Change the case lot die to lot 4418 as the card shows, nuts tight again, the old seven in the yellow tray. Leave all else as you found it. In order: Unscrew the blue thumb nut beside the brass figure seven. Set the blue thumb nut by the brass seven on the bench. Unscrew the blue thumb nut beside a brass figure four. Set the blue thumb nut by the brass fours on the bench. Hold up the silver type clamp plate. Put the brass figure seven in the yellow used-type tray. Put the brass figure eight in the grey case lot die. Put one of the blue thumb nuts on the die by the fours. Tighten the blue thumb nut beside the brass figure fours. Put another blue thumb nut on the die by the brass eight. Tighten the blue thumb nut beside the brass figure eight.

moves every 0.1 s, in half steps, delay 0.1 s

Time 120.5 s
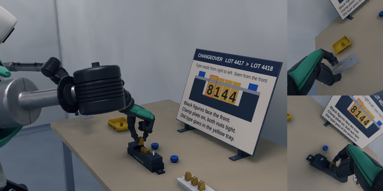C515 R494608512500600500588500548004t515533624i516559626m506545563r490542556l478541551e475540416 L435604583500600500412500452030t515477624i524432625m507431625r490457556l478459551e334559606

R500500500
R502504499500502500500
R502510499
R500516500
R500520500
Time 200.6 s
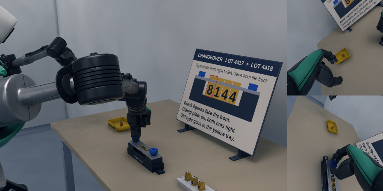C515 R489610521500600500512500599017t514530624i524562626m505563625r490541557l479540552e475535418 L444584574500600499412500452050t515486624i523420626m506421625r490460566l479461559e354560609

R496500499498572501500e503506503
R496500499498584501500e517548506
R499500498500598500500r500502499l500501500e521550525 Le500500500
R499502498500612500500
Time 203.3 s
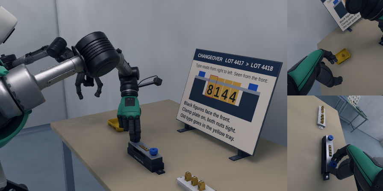C515 R488609522500600500500500400018t515530624i524563626m505562625r490543556l478542551e468530472 L444584574500600499412500452050t515486624i523420626m506421625r490460566l479461559e354560609

R498496500500490500500t500507498i499496499m500497499
R498496500500478500500t500499500i500501500m500501500
R498496500500462500500t500499500m500501500e494476492
R499498498500428500500t500499500i500501500m500502500e502472476
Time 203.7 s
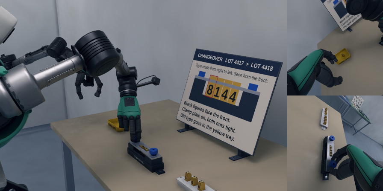C515 R488609522500600500510500401021t516528624i524565626m505564626r490543556l478542551e468530472 L444584574500600499412500452050t515486624i523420626m506421625r490460566l479461559e354560609

R499500496500394500500t499498500i500501500m500502500e519482445
R501500496500376500500t499495500i500505499m500505500r500499501l500499501e528488426
R500504498500372498500t499496500i499504499m501504500r500499502l500500503
R500500498500372498500t500498500r500498506l500499504
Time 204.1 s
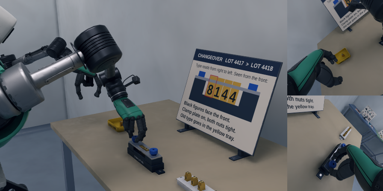C515 R489609521500600500573500432028t515525624i524568626m505567626r490542556l478541552e470526463 L444584574500600499412500452050t515486624i523420626m506421625r490460566l479461559e354560609

R497502497500372500500r500499504l501497504e511474400
R496500499500372500500t500501500r500499507l501498505
R496500499500372500500e516520378
R498500500502374499500i500499500r500499503e518552371
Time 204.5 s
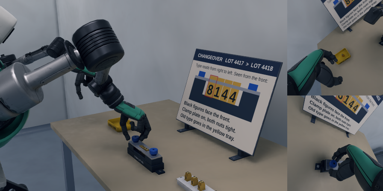C515 R488609521500600499599500514030t515524624i523570625m506569626r490541563l479539557e472522444 L444584574500600499412500452050t515486624i523420626m506421625r490460566l479461559e354560609

R500500498502378499500r500500502l500500501
R502500499502394499500l500500501
R502498500502412500500
R502498500502424500500
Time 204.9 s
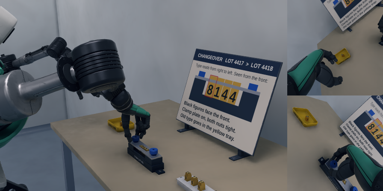C515 R488610521501600499559500581030t515524624i523569625m506569626r490540566l478539559e474529423 L444584573500600499412500452050t515486624i523420626m506421625r490460566l479461559e354560609

R504498501502428500500
R504500499502430500500
R504500499502430500500
R504500499500428500500
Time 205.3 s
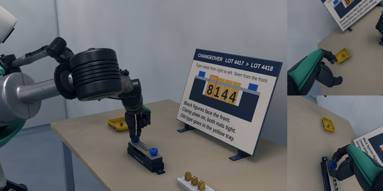C515 R488609521501600500513500599030t515524624i523569625m506569626r490541566l478539559e474533418 L444584574500600499412500452050t515486624i523420626m506421625r490460566l479461559e354560609

R504500501498418500500
R502502500498406500500
R500502500500394500500
R500500500500384500500e518534589
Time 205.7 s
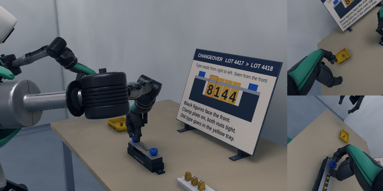C515 R489609521501600499455501589030t515524624i523569625m506569626r490541566l478539559e477544421 L444584574500600500412500452050t515486624i523420626m506421625r490460566l479461559e354560609

R500500502498376500500
R500500502498370500500e503512628
R500502502498370500500
R500500502497370497500e481502625
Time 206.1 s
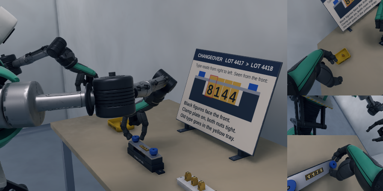C515 R489609521500600501403499524030t515524624i523569625m506569626r490541566l478539559e480550441 L444584574500600500412500452050t515486624i523420626m506421625r490460566l479461559e354560609

R500500500497370495500
R502498500497370495500e471486596
R502498500497394497500
R500498500495440497500
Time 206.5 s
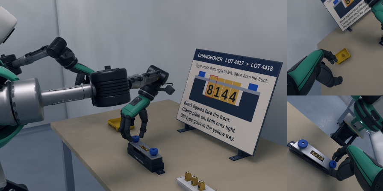C515 R488609522499600502420500440030t515524624i523569625m506569626r490541566l478539559e476550462 L444584574500600499412500452050t515486624i523420626m506421625r490460566l479461559e354560609

hold
R502500499
R502500499500500498500
hold
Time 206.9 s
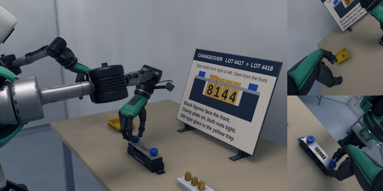C515 R488609522500600500430499428030t515524624i523569625m506569626r490541566l478539559e474549467 L444584573500600499412500452050t515486624i523420626m506421625r490460566l479461559e354560609

hold
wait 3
R500502500
hold
hold
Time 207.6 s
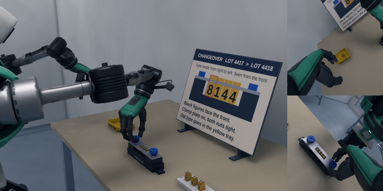C515 R489609522500600500430500428030t515524624i523569625m506569626r490541566l478539559e474549466 L444584574500600499412500452050t515486624i523420626m506421625r490460566l479461559e354560609

hold
R500500498500502500500t500505500i500496500m500494500
R500500498500504500500
R500500500500508500500i500496500m500494500
R500498500500510500500t500499500i500495500m500499499
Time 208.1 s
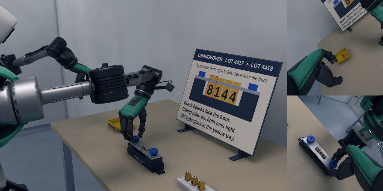C515 R489610521500600500429500429023t515527624i523566625m506565626r490541566l478539559e475549466 L444584574500600499412500452050t515486624i523420626m506421625r490460566l479461559e354560609

R500498500500520500500t500504499i500498499m500496498
R500500500500534500500t501515496i499494498m500491497r500500498l501500498
R500500500500570500500t502526491i498490496m500487495r500500497e513502462
R500500500502604500500t503528490i498488496m499486494l501500497
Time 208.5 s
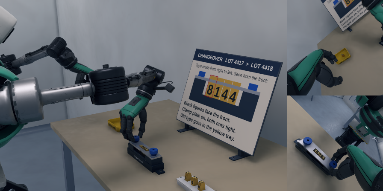C515 R489610521500600500420500440021t515528624i524564625m506564625r490541566l479539559e475550465 L444584574500600499412500452050t515486624i523420626m506421625r490460566l479461559e354560609

R500498498502624500500i498488496m499486494r500500497e525502401
R500498498503628503500r500500497l501500497
R499498498503630503500e513492374
R498498500503630503500t504526490i498487496r500500497l500500498
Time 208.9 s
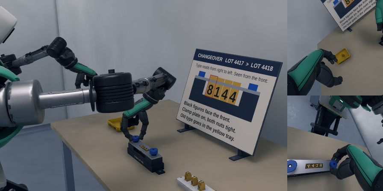C515 R489610521501600499401501513018t515530624i523564625m506563625r490540562l479539556e479551448 L444584573500600499412500452050t515486624i523420626m506421625r490460566l479461559e354560609

R498498500502628500500l500500498e491476379
R498498500502626500500
R498498500504610501500r499501497l500501498e480462417
R498498500504594501500e481444450
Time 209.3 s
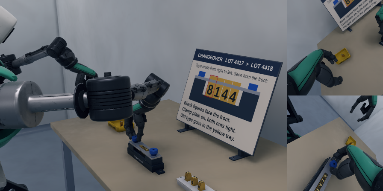C515 R489610521501600498448502585018t515530624i523564625m506563625r491540559l479539553e478546425 L444584573500600499412500452050t515486624i523420626m506421625r490460566l479461559e354560609

R498498500502584500500
R498498500502578500500
R496498499502572500500r500501499l500501499e486452497
R496500499500568502500e496486499
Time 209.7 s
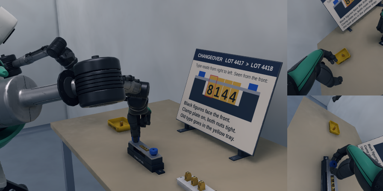C515 R489610521500600500507500600018t515530624i523564625m506563625r490541557l479540552e475535418 L444584574500600499412500452050t515486624i523420626m506421625r490460566l479461559e354560609

R496502499498572501500e506518499
R498502500498586500500e514548509 Le500498500
R499502498498600500500t506525490m500485493r500501499l500501500
R499502498498614500500
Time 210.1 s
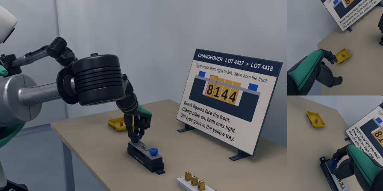C515 R489610521499600500555501583018t514531624i523564625m506564626r490542556l478541551e475537418 L444584574500600499412500452050t515486624i523420626m506421625r490460566l479461559e354560609

R500502498498624500500
R500502498498628500500e512502616
R500502498498630500500e502492624
R500502500496630499500
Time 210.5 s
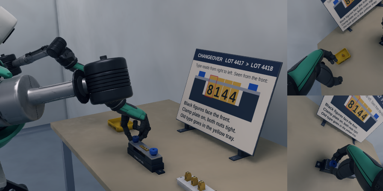C515 R489610521499600501599501516018t516531624i523564625m506563625r490543556l478542551e478539434 L444584574500600500412500452050t515486624i523420626m506421625r490460566l479461559e354560609

R500500500496630501500e485502616
R500500500495630503500e472482609 Le502504499
R500498500498628501500t502526490m499487495e465468597
R500498500498606500500
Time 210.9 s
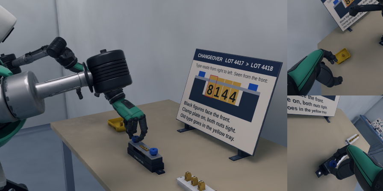C515 R488610521499600501575501433018t517530624i523564625m506563625r490543556l478542551e476537456 L444584574500600500412500452050t515486624i523420626m506421625r490460566l479461559e354559609

R500496500498576500500
R500498498500556502500
R498498500500550502500t502525491i499488496m500488495e488496524
R498498500500550502500t501520493i499491497m500491496r500501500e468450540
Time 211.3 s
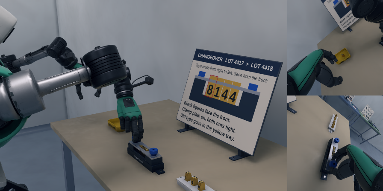C515 R489610522500600500524500403018t516530624i523564625m505563625r490543556l478542551e473538466 L444584574500600499412500452050t515486624i523420626m506421625r490460566l479461559e354560609

R498496500500536500500t502523491i498489496m500489495e463442536
R500496500500518498500t501521493i498490497m500490496
Rt502521493
Rt502519494i498490497m500490496
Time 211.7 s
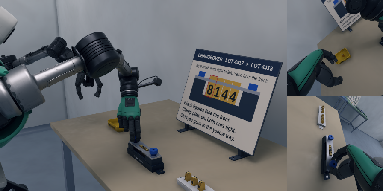C515 R488610522500600500499500400018t515530624i524564625m506563625r490543556l478542551e468531472 L444584574500600499412500452050t515486624i523420626m506421625r490460566l479461559e354561609

Rt502518494i498491497m500491496
hold
hold
R498496500
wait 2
R498496500500496500500t501512497i499494499m500494498
R498496500500490500500t500503500i500499500m500498500
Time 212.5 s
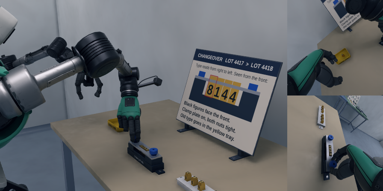C515 R488610522500600500500500400019t515530624i523564625m506563625r490543556l478542551e468531472 L444584574500600499412500452050t515486624i523420626m506421625r490460566l479461559e354561609

R498496500500478500500t500499500i500501500m500501500
R499498498500462500500t500499500i500501500m500501500e496478493
R499500498500428500500t499499499i500502499m500502499
R501500496500394500500t499498499m500503499e519482447
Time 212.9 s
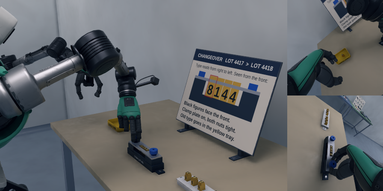C515 R488610522500600500514500401023t516527624i524566626m506565626r490543556l478542551e467529472 L444584574500600499412500452050t515486624i523420626m506421625r490460566l479461559e354560609

R499502496500376500500t500497500i500503500m500503500e530492425
R500502498500372498500t500498500i500502500
R500500498500372498500m500502500r500498502l500499502
R499500498500372498500r500499503l500499503e510476404
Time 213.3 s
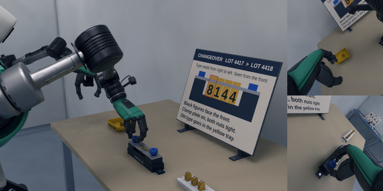C515 R489610521500600500580500440028t515525624i524569625m506568626r490543556l478542551e471525459 L444584574500600499412500452050t515486624i523420626m506421625r490460566l479461559e354560609

R496500499500372500500r500498507l501498505
R496500499500372500500r500500505l500499503e515516376
R498498500502374500500r500499503l501498503e517546368
R500498498502378499500r500500502l501499503
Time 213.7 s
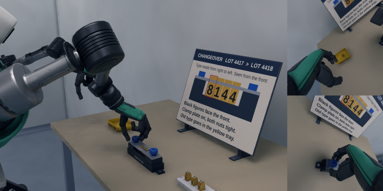C515 R488610521500600499597500525029t515525624i524569625m506569625r490541562l478540555e473523438 L444584574500600499412500452050t515486624i523420626m506421625r490460566l479461559e354560609

R502498499502394499500r500500502
R502498500502412500500i500500501r500500502
R502500500502424500500l500500501
R504498501502428500500r500499501l500500501
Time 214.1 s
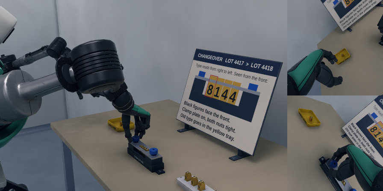C515 R488610521500600499554501584029t515525624i524569625m506570625r490541564l479539558e474530421 L444584573500600499412500452050t515486624i523420626m506421625r490460566l479461559e354560609

R504500499502428500500t500499501e507538481
R504498501502430500500r500499501
R504502499500428500500
R504500501500420500500
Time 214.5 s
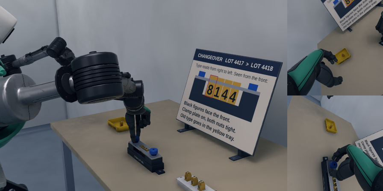C515 R488610521501600499506500600030t515524625i524569626m506569625r490540566l479539559e475536418 L444584574500600499412500452050t515486624i523420626m506421625r490460566l479461559e354560609

R502500500500410500500
R500500500500398500500e519542560
R500500500498386500500
R500500502499376498500e513522610
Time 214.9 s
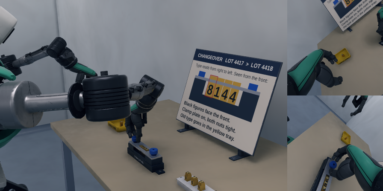C515 R489610521500600500448500586030t515524625i524569626m506569625r490540566l479539559e478546424 L444584573500600500412500452050t515486624i523420626m506421625r490460566l479461559e354560609

R500500502499372498500
R500500502499370498500e494508630
R500502502496370499500
R500500500497370497500e475494615
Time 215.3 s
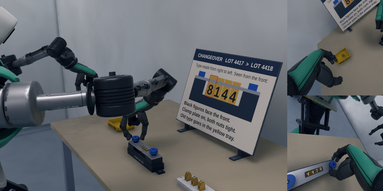C515 R488610521500600501401500516030t515524625i524569626m506569625r490540566l479539559e480550446 L444584574500600500412500452050t515486624i523420626m506421625r490460566l479461559e354560609

R500500500497372497500
R502498500497390495500
R500498500497434497500
hold
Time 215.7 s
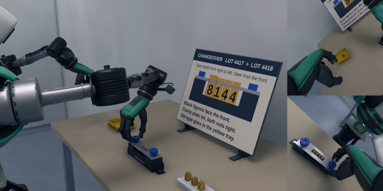C515 R488610522498600501423500436030t515524625i524569626m506569625r490540566l479539559e475550465 L444584574500600499412500452050t515486624i523420626m506421625r490460566l479461559e354560609

R502500499
R502500499499500498500
Rt500503500i500497500m500499500
R500500500499502498500t500506500i500494500m500495500
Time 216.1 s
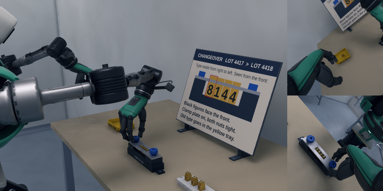C515 R488610522499600500430500428030t515524625i524569626m506569625r490540566l479539559e475550466 L444584573500600499412500452050t515486624i523420626m506421625r490460566l479461559e354560609

R502500500500504498500t500506500i500494500
R502500499500506500500t500506500i500493500m500495500e500494500
R502500499500510500500t500500499i500498499m500495500
R500500500500518500500t500505499i499495499m500499500
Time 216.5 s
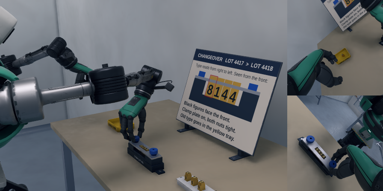C515 R489610522500600500429500430022t515528625i524565626m506565625r490540566l479539559e475549466 L444584574500600499412500452050t515486624i523420626m506421625r490460566l479461559e354560609

R500500500500530500500t502516495i498491497m500494497r500501498l500500499
R500500500502560500500t503526491i498486495m500490495r500500497l500500497
R500500500502592500500t505531488i497484494m499487494l501500497e520506441
R500500498502612500500t504529489r500500497
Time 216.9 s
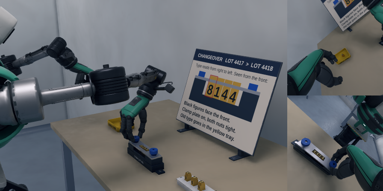C515 R489610522500600500415500448019t514530624i524564626m506564625r490540564l479539558e476550463 L444584574500600499412500452050t515486624i523420626m506421625r490460566l479461559e354561609

R500498498502618500500r500500497l501501498e522498398
R500498500501620502500m500488495l500500498
R500498500503620503500i498484495r500500497l500500498e507490381
R498498500504620501500l500500498
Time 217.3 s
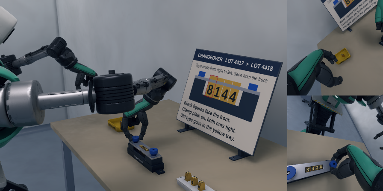C515 R489610521501600499403501524018t514530624i523563626m505563625r490540561l479540555e480550445 L444584573500600499412500452050t515486624i523420626m506421625r490460566l479461559e354560609

R499498498504620501500e489474389
R498498500504612501500r500501498l500501498
R498498500504602501500e481452434
R498500500502592500500
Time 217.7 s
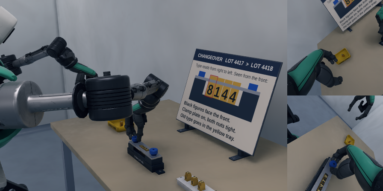C515 R489610521500600499451501587018t514530624i525563626m506563625r491540559l479540553e478546424 L444584574500600499412500452050t515486624i523420626m506421625r490460566l479461559e354560609

R496498499502582500500t505529489i497484494r499501499l500501499
R496498499502574500500
R496500499500570500500e488454499
R494500499500570502500r500501499e495480503
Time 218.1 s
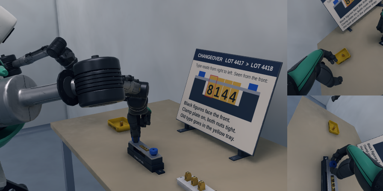C515 R489610521500600500508500600018t514530624i525563626m506563625r490541557l478541551e474535418 L444584574500600499412500452050t515486624i523420626m506421625r490460566l479461559e354560609

R494500499498574500500e505514503
R496502499498578500500e515540508
R498502500498590500500e518542529 Le500502500
R498502500500606500500t507527489m500486494r500501499
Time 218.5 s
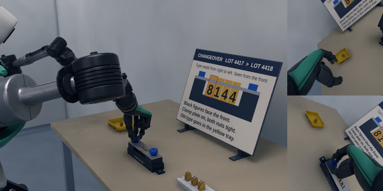C515 R489610521499600500556501583017t513531624i525563626m506564625r490542556l478541551e475536418 L444584574500600499412500452050t515486624i523420626m506421625r490460566l479461559e354560609

R498502500498616500500e516498590
R498502500498620500500
R500502500496620499500e506500616
R500502500496620499500e495496616
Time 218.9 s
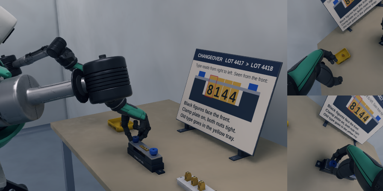C515 R489610521499600501598501521017t515531624i525564626m506564625r490543556l478541551e478538433 L444584573500600499412500452050t515486624i523420626m506421625r490460566l479461559e354561609

R500500500498620500500
R500500500498620500500e483500599
R500500500498620501500e471476596
R500498500498620501500e466470591
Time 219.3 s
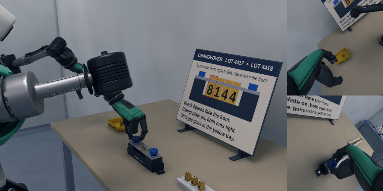C515 R488610521500600502582501443018t515530624i525563626m506563625r490543556l478541551e477539453 L444584574500600499412500452050t515486624i523420626m506421625r490460566l479461559e354560609

R500496500498606501500
R500498500498586501500t508527490m500489495l500501500
R500496500500552500500t511527490m500488495
R499496498500522500500t513528489i496484494m499487494
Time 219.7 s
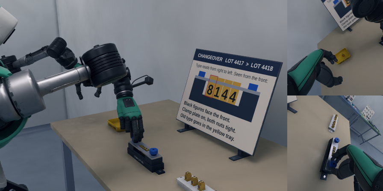C515 R489610522500600500523500403017t510531624i525562626m506564625r490543556l478542551e473537467 L444584574500600499412500452050t515486624i523420626m506421625r490460566l479461559e354561609

hold
Rt514529489
R497498497500500500500
hold
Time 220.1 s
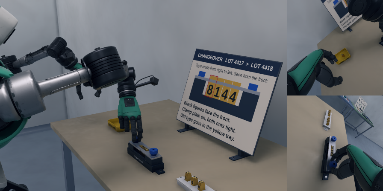C515 R489610522500600500514500401017t511531624i526562625m506564625r490543556l478542551e472539468 L444584574500600499412500452050t515486624i523420626m506421625r490460566l479461559e354561609

hold
Rt507518495i497490497m500492497
Rt501503500i499498500m500499500
Rt500499500i500501500m500501500
R498498500t500499500i500502500m500502500
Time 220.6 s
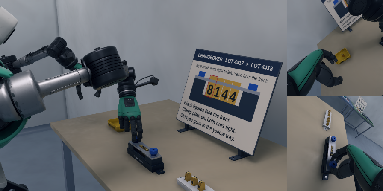C515 R489610522500600500513500401019t512529625i526562626m506564625r490543556l478542551e472539467 L444584574500600499412500452050t515486624i523420626m506421625r490460566l479461559e354561609

Rt500499499i500502499
Rt500499500i500502500m500503500
Rt501493499i499508499m500507500r500498502l500499502
Rt502489500i499513500m500513500r500499504
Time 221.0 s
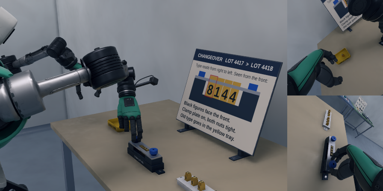C515 R488610522500600500514500401024t512527624i526566626m506567625r490543556l478542551e472539468 L444584574500600499412500452050t515486624i523420626m506421625r490460566l479461559e354561609

Rt502485500i499516500m500516500r500497505l501498505
Rt502484500i499516500m500518500r500499506l501497504
Rt501487500i499512500l501499505
Rm500505500r500500504l500499504
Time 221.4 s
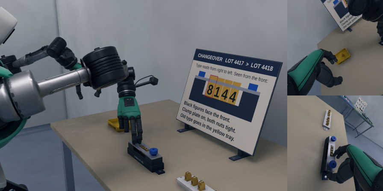C515 R488610522500600500514500401061t515510624i524585625m506587625r490540562l479539556e472539468 L444584574500600499412500452050t515486624i523420626m506421625r490460566l479461559e354561609

Rl500500502
Rr500500502l500500501
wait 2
R500496500
R500490500e495486503
